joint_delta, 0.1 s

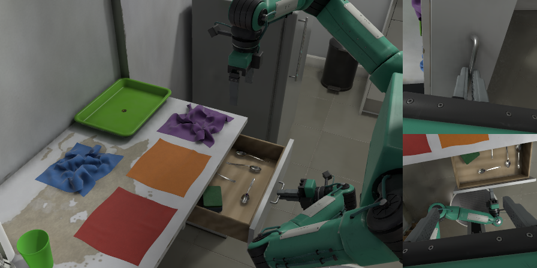R joints 119 24 -90 100 -62 97 -103, 499 -41 1121, 0 0 -100, 0 -100 0, 110. L joints 39 -7 -114 96 -28 -113 14, 360 -152 667, 94 0 -34, -34 0 -94, 8. Torso joints 538. Base. Camera 235 839 1692, 31 -72 -62, -92 -40 1

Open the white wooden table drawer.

R501500501500501501500500 L485500501506482497488492 B500500500
